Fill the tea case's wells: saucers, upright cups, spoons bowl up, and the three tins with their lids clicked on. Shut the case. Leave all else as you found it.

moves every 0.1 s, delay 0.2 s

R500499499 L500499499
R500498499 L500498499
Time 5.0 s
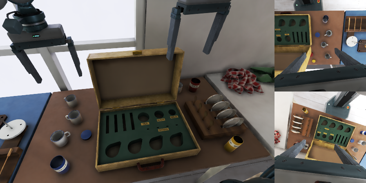C543 R542552347500600500404500472128e612477298 L429574345500600500404500472128e369519286 E483543

R500494499e498495502 L500494499e501496501
R500488498e498489502 L500488499e500490501
R500482498e498482502 L500482498e500483501
R500476498e498477502 L500476498e500479501
R500471499e498474502 L500471498e501475501
R499467499e497472502 L499467499e502472501
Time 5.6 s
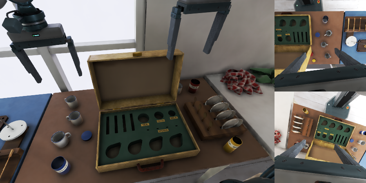C543 R542552347500600500404500472128e612477298 L429574345500600500404500472128e369518286 E483543

R499467499e497472502 L500467499e502472501
R499469499e498473502 L500470499e501473501
R500472498e498474502 L500472499e501474501
R500474498e498474502 L500474499e501476501
R500474498e498474502 L500473499e501476501
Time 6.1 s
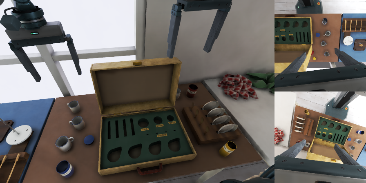C543 R542551347500600500404500472128e612477298 L429572345500600500404500472128e369518286 E483543

R500474499e498474503 L500474498e500476501
R500473499e498474503 L499473498e500475501
R500474499e498474503 L499474498e500475501
R500473498e498474503 L500473499e501475501
R499472498e498474503 L500473499e501475502
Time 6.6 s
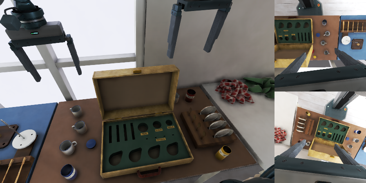C543 R542551347500600500404500472128e612476298 L429572345500600500404500472128e369517286 E483543

R499472498e498474503 L500472499e501474502
R500472499e498473503 L500473499e501475501
R500472499e498473502 L500472498e501474501
R500473499e498474502 L500473498e501475501
R500474498e498475502 L500474498e501476501
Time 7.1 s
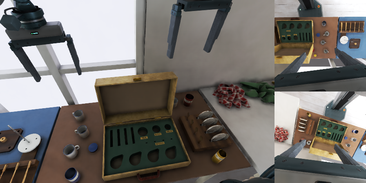C543 R542551347500600500404500472128e612476298 L429572345500600500404500472128e369517286 E483543

R500475498e498475503 L499475499e501477501
R500474498e498475503 L499475499e500476502
R499475499e498474503 L499475499e500476502
R499478499e498475504 L500478498e500477502
R500483498e498479504 L500482498e500481502
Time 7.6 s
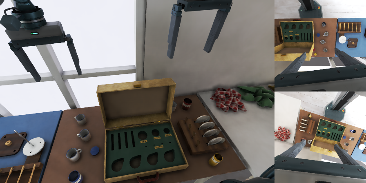C543 R542551347500600500404500472128e612477298 L429572345500600500404500472128e369518286 E483543

R500489498e499487504 L500489498
hold
hold
hold
B500499499
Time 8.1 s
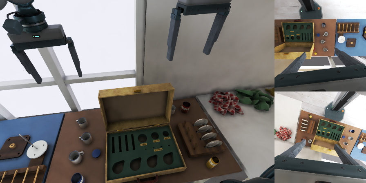C543 R542553347500600500404500472128e612478298 L429574345500600500404500472128e368519286 E483543

B503493489
B508482472
B511473459
R509502505 B512471457
B510477466
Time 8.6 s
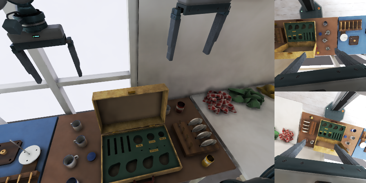C543 R543552347501600500404501472128e615478300 L429574345501600500404501471128e371519287 E483543

B505488482
hold
hold
hold
hold
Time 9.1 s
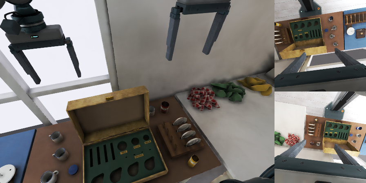C543 R541552346500600500404500472128e611477298 L427574343500600500404500471128e367519284 E483543

L509500506
hold
hold
hold
hold
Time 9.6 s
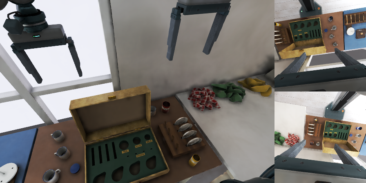C544 R542553347500600499404499472128e611477297 L429574344500600499404499472128e368519285 E483543

hold
hold
hold
E501501
E513511
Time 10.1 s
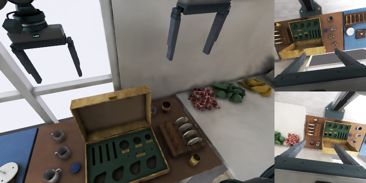C543 R542553347500600500404500472128e613477298 L429574345500600500404500472128e369519286 E483543

E533526
E548538
E544535
hold
hold
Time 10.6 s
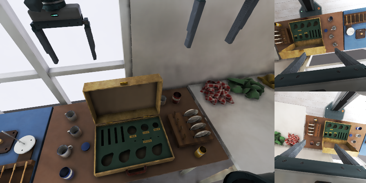C550 R558550341500600500401500485128e621475284 L445571354500600500401500485128e378516304 E491550

hold
hold
hold
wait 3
R501499498
R503498498500501500500
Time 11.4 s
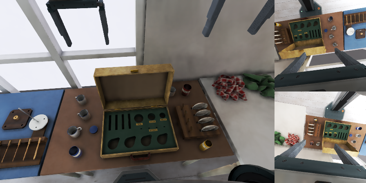C553 R565549338500600500400500491128e624474276 L454570358500600500400500491128e383515313 E495553

R506498498501502500500
R508497497501503500500
R512497497501504499500e503499493
R515496496501504499500e503498491
R517496496502505499500e505499488
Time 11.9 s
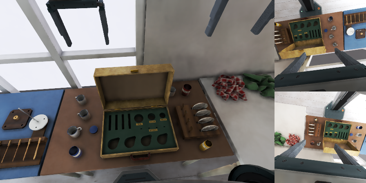C553 R568548337500600501400500494128e626474274 L454570358500600500400500491128e383515313 E495553

R520496495502506499500e507501486
R523497494502507499500e509502485
R525496493502508499500e510502483
R528497491502509500500e511503481
R529497490502509500500e512504479
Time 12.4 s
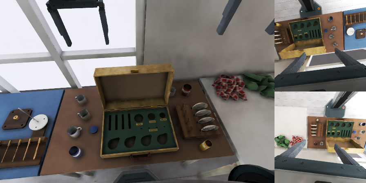C553 R577547336501600503400501504128e630475267 L454570358500600500400500491128e383515313 E495553

R531498489502510500500e513506478
R532498488502510500500e513507477
R533500487502511500500e514509476
R534502485502511500500e515510475
R534503484502512501500e516512474
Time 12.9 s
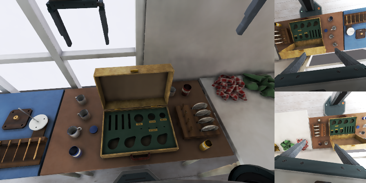C553 R591547332501600506402500518128e637478256 L454570359500600500400500491128e383515313 E495553

R533505483501512502500e516514474
R532507482501512502500e516517475
R531510481501511502500e516519475
R530512481500511502500e517521476
R528514481500511503500e517523477
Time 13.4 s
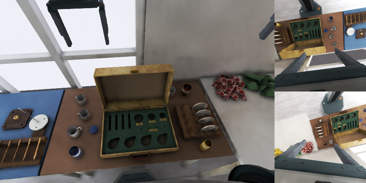C553 R605550325499600508406496535128e644486243 L454570359500600500400500491128e383515313 E495553

R526517481500511504500e517526478
R523519481500510504500e516528479
R520521482499509504500e516530482
R516523483499509505500e516532484
R513525484498508505500e516533487
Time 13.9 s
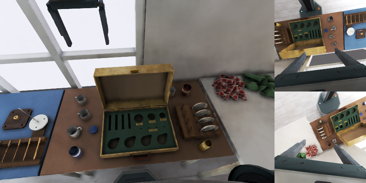C553 R616557318494599509413490549128e652498233 L454570359500600500400500491128e383515313 E495553

R510527485498507505500e515534490
R506528487498506505500e514535494
R502528489498506505500e514537497
R499528491498505505500e513538501
R496528493498504505500e512539504
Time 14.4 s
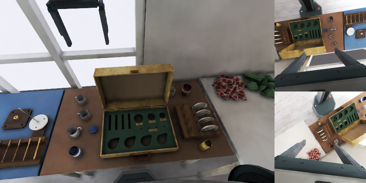C553 R620570312486599508420484558128e658513227 L454570359500600500400500491128e383515313 E495553

R493528495498502504500e511539508
R490527497497501504500e510537512
R488526499497501503500e509536515
R486524500497500503500e508534516
R484523502498500503500e506533519
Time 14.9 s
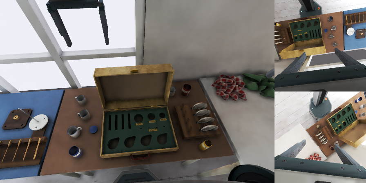C553 R618582311479598505424481562128e663528229 L454570359500600500400500491128e383515313 E495553

R482521503498499502500e505530521
R481519503498498501500e504527523
R481517504498498500500e503524525
R481515505498497500500e502520525
R481514505499497499500e501517526
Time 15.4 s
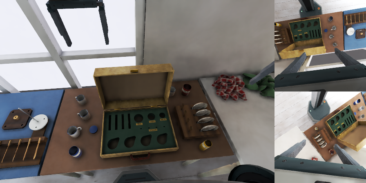C553 R612590312477597502424480561128e664538234 L454570359500600500400500491128e383515313 E495553

R481512505499497499500e500515526
R482510506499497498500e499511528
R483508505499496497500e499508527
R484506505500496497500e499505526
R485505505500497496500e497504525
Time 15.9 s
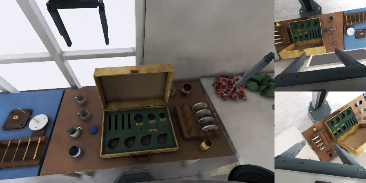C553 R604596315479598499420483558128e665546247 L454570359500600500400500491128e383515313 E495553

R486504505500497496500
R488503505500497496500
R489502505500497496500
R490500504501497495500e495499522
R491500504501497495500e496494520 Le501499501
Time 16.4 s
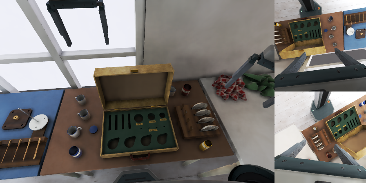C553 R599599318484599498417488554128e664547256 L454570359500600500400500491128e383515313 E495553

R493499504501498495500e495492517
R494499503501498495500e495492517
R495498503501498495500e496491516 Le501501500
R496498502501498495500e496492514
R497497502501499496500e496492512
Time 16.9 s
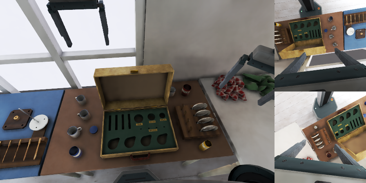C553 R596600320492600498414494551128e662545263 L454571359500600500400500491128e383515313 E495553

R497497502501499496500
R497497502501499496500
hold
R498498501501500497500
R499498500
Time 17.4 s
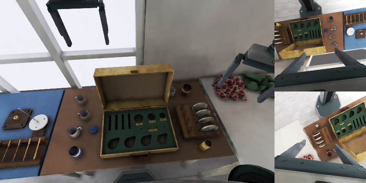C553 R595598321497600499413498550128e661543266 L454570359500600500400500491128e383515313 E495553

R499498500500500498500e498492505
R499498499e498495505
R499498499500499499500e499495503
hold
hold
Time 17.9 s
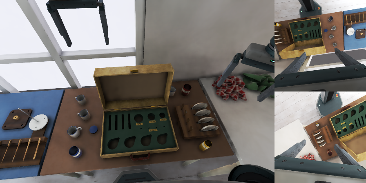C553 R595598322500600500413500549128e660541268 L454570359500600500400500491128e383515313 E495553

hold
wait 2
R498498499
R497498498
hold
R498498497
